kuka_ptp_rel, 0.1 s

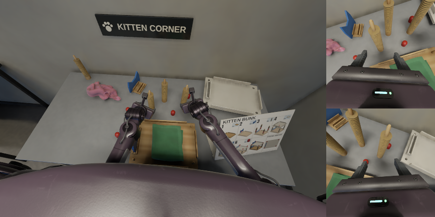R joints 8 17 -33 91 3 -49 11, 581 -102 216, 68 10 -73, 34 -92 19, 80. L joints -12 -1 -12 102 9 -47 -20, 528 139 216, 68 -7 -73, -30 -94 -19, 79. Torso joints 942. Base. Camera 123 6 878, 52 5 -85, 10 -100 0

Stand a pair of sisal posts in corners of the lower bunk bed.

R: PTP_REL {A1 1.33, A2 -1.74, A3 1.64, A4 -2.37, A5 -0.98, A6 0.74, A7 1.24}
L: PTP_REL {A1 1.49, A2 -1.14, A3 1.42, A4 -1.36, A5 -0.93, A6 -0.01, A7 1.53}
